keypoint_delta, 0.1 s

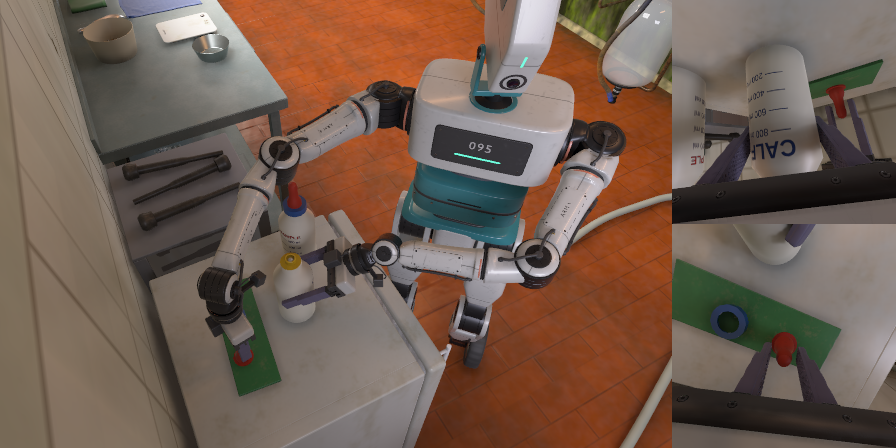R -229 1033 494, 0 100 0, 58 0 -81, 38. L -122 985 630, -87 50 -3, 3 0 -100, 91. Base. Camera 1942, -1 77 64, 100 1 0

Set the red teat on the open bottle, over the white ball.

R500500500515500480486500520 L500500500500500509500500491 B500500500
